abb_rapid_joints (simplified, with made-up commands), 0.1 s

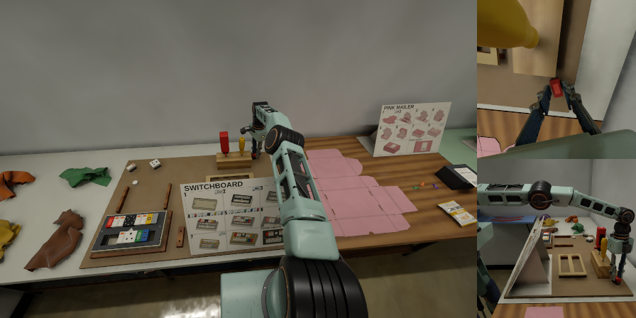R joints 8 84 24 28 -26 71 -109, 728 -31 58, -1 0 -100, 92 38 -1, 29. Torso joints 423. Base. Camera 0 129 780, 69 -5 -73, -8 -100 0
MoveAbsJ [8.2,83.9,24.3,28.2,-25.9,71.0,-108.8], v10, fine, tool0;
g_MoveTo 29.4;
Set_torso [423.2];
Set_base [0.0,0.0,0.0];

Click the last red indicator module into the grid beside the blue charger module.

MoveAbsJ [8.1,84.1,24.3,27.8,-25.9,71.1,-108.9], v20, fine, tool0;
Set_base [-0.1,0.0,0.0];
